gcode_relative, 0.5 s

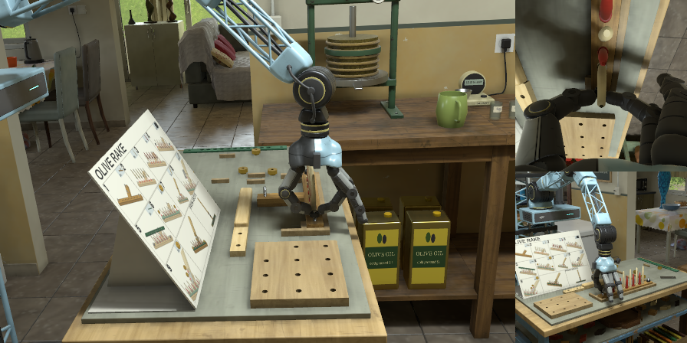R 881 -106 56, -1 -4 -100, 100 2 -1, 13, tips 0 -20 158, 30 100 173, 0 16 160, -30 100 173. Base. Camera 835 -1228 565, -6 94 -34, 100 5 -5

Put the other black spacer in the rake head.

G91 G1 X0.2 Y-0.3 Z-10.6 A0.0 B0.0 C0.0 S15.9
M100 (thumb) 0.0 -5.7 1.5
M100 (middle) 0.0 7.0 2.1
